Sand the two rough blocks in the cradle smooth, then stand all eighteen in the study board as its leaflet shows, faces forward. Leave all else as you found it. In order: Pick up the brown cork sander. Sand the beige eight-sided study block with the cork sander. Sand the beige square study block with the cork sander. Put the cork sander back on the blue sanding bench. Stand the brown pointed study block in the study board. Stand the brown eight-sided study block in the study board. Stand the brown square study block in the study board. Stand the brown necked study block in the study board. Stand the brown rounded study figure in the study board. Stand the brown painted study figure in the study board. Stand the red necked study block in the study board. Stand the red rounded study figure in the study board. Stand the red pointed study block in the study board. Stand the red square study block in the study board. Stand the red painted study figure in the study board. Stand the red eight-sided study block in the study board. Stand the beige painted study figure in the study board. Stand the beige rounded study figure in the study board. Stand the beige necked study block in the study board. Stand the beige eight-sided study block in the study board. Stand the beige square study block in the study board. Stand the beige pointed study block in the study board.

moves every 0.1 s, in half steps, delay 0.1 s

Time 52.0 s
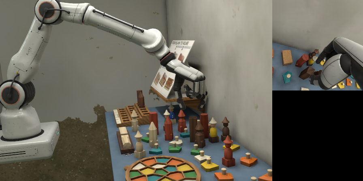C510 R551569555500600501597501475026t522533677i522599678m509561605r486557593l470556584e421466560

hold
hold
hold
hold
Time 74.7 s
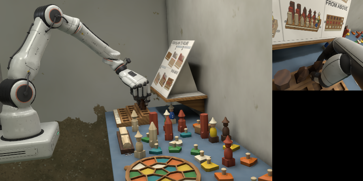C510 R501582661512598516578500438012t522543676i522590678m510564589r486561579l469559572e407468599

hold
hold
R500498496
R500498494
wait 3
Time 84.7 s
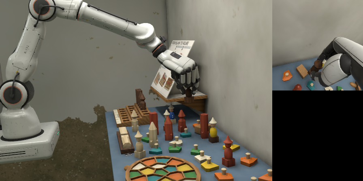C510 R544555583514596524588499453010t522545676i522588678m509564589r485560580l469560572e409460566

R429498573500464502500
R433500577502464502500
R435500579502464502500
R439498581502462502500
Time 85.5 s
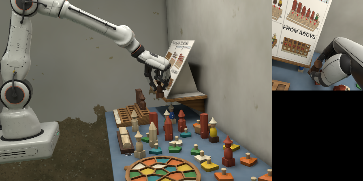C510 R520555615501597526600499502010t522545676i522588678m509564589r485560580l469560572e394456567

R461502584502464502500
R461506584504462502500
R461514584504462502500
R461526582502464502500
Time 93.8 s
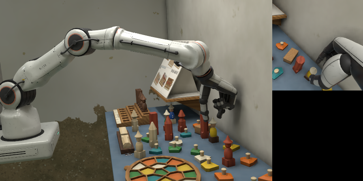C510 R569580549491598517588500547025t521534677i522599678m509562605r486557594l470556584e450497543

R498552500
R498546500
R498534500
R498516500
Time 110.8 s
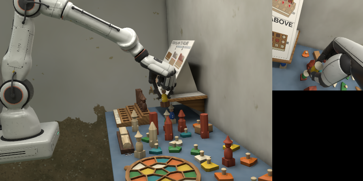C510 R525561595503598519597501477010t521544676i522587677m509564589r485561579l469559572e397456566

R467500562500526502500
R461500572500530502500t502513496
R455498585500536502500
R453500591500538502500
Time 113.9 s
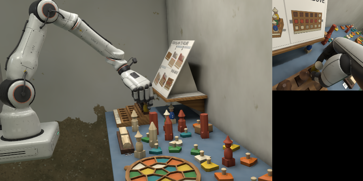C510 R505582635512598515568502427010t521545676i522587678m509564589r485561579l469559572e405463588

hold
hold
R498498496
hold
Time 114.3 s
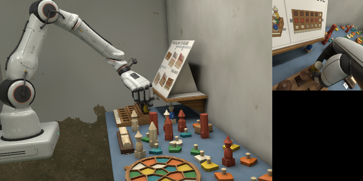C510 R505582635512598515568502427010t521545676i522587678m509564589r485561579l469559572e406463588

R498498498
hold
Rt501507499i500494499
Rt500499500i500499500
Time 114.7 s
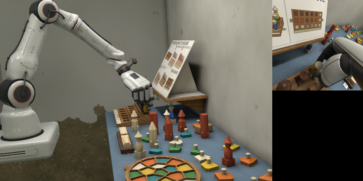C510 R505582635512598515568502427011t521544676i522588678m509564589r485561579l469559572e405463588

Ri500501500
Rt500498500i500501500
Rt500498500i500502500
Rt500498500i500503500
Rt500492500i500510500m500497504r500498505l501498505
Rm500499505l500498504
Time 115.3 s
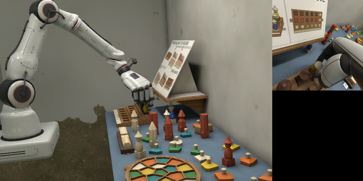C510 R505582635512598515568502427015t521541676i522591678m509564589r485561579l469559572e405463588

Rt500494500m500498511r500498510l501497508
Ri499502500r500498507l501499505
Rm500500505r500500505
Rm500500503r500500503l501500502
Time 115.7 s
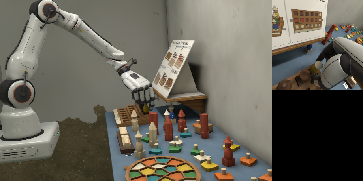C510 R505582635512598515568502427025t521534676i522599678m509561600r486558589l469556580e405463588

R498486498m500500503r500500503l500500502
R498462498m500500503l500500502
R500436498m500500503r500499502l500500503
R500416498m500501503
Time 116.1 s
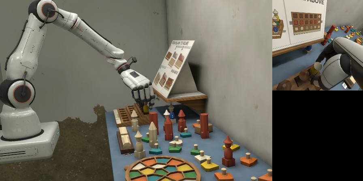C510 R505577635513598515568502427025t521534676i521600678m509561602r486558592l469556582e403461586

R504416492500502500500
R512434480502504500500
R530462460502510498500
R547482439504516494500
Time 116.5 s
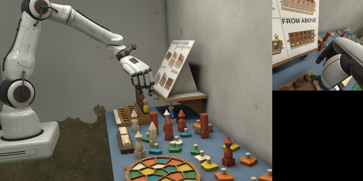C510 R507561632514598515566503425026t521534676i521600678m509562605r486557593l469556584e400459581

R557494427504518492500
R561498419504520490500
R563500419504522490500
R563500419504522490500
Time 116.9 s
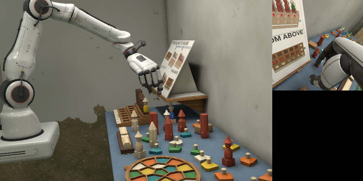C510 R522560614522596516554502416026t521534676i521600678m509562605r486557593l469556584e404460579

R563500419504520490500
R561504419502520488500
R559514423502520488500
R553528431502520490500
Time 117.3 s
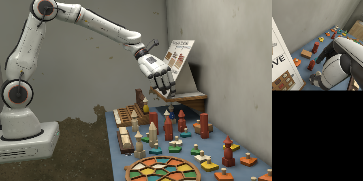C510 R535561599530594515542501409026t521534676i521600678m509562605r486557593l469556584e411462577

R539538448500514492500
R520542472498508494500
R506532490
R500514498500502498500
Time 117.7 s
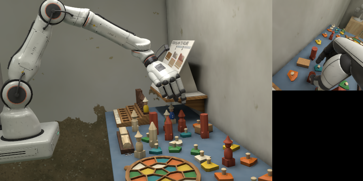C510 R543570590535593513534500406026t521534676i521600678m509562605r486557593l469556584e418466578

hold
hold
R498518498
R500538498
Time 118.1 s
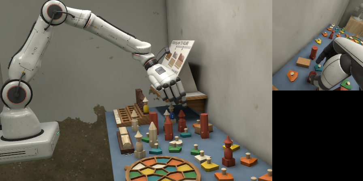C510 R543571590535593513534500406026t521534676i521600678m509562605r486557593l469556584e418466578

R500550500
R498552500
R496554498
R498552498
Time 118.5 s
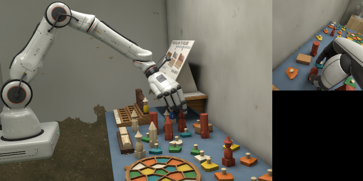C510 R543584590535593513534500406026t521534676i521600678m509562605r486557593l469556584e423470580

R498544498
R498534498
R498518498
hold
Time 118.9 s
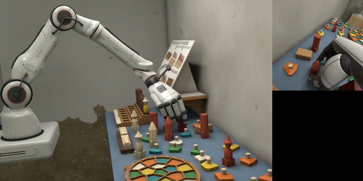C510 R543591590535593513534500406026t521534676i521600678m509562605r486557593l469556584e426472581

hold
Rt500502500i500497500
Rt500507500i500492500
Rt500503500i500495500
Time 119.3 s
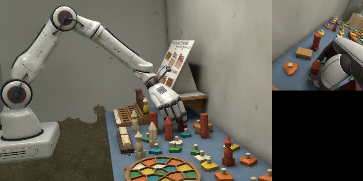C510 R543591590535593513534500406020t521538676i521595678m509562605r486557593l469556584e426472581

Rt501505500i501494499m500500499r500500499l501500499
Rt500500501i500498500m500500501r500500501l501500500
Rt500503500i500496500
Rt500503500r500500501
Rt500505500i500496500
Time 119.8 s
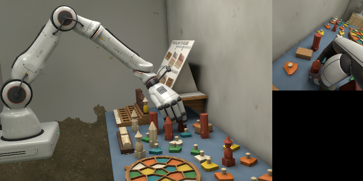C510 R543591590535593513534500406014t521541677i522591678m509562606r486557594l470556584e426472581

Rt500507498i500493498m500500498r500500498l500500499
Rt501514496i502486496m500499495r500500496l500500496
Rt502519494i503482494r500500496l501500496
Rm500500495r500500496l501501496
Rt502519495i503482494m500500495r500500496l501501496
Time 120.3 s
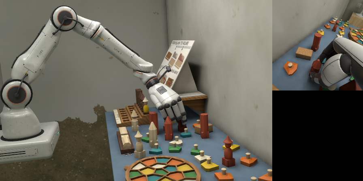C510 R543591590535593513534500406010t521543676i522589678m509561601r486557590l470556580e426472581

Rr500501496
Rm500500496r500501496l500501497
R498494500m500500496r500501496l500501497
R498474500
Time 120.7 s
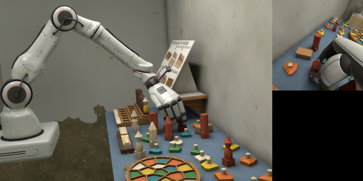C510 R543591590535593513534500406011t521543676i523589678m509562596r486557585l470558577e426472581

R498448500m500500496r500501496l500501497
R496422502
R490408506m500501497r500502497l500501498
R470408516500502500500
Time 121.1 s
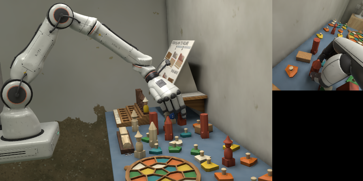C510 R542576591536593513534500406011t521543676i523589678m510562591r486558581l469559573e419467579

R450420529498504500500m500502498r499502499
R430440537498504502500
R418456539500506502500
R410470537500506502500
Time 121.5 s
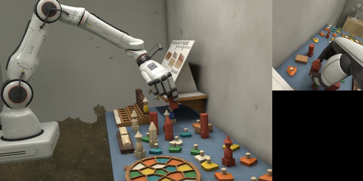C510 R531563597536593511531499405012t521543676i523589678m510564589r486560580l469559573e407461578

R406480539500506502500
R404488541500506502500
R405492547500506502500
R411496555500506502500
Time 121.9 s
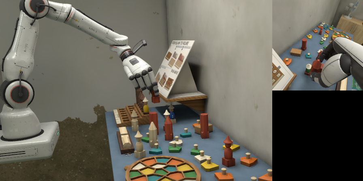C510 R508558608537592509526499403012t521543676i523589678m510564589r486560580l469559573e396457576

R419498563500508504500
R433502575500508504500
R447502587500508502500
R465504594500508502500
